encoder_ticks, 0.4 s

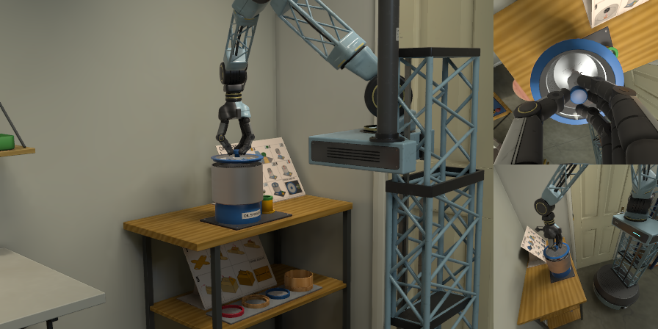R joints -32 42 -45 106 38 48 88, 704 -19 273, 0 -3 -100, -49 -87 3, 27, tips 0 -21 176, 30 11 175, 0 29 180, -30 11 175. Torso joints 640. Camera -914 1641 569, 68 -72 -15, -73 -68 -2
1680,2530,1532,3254,2477,2594,3046,27,0,-21,176,30,11,175,0,29,180,-30,11,175,640

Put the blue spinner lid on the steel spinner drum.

1673,2546,1531,3249,2472,2587,3058,12,0,-7,171,30,11,175,0,5,171,-30,12,175,640
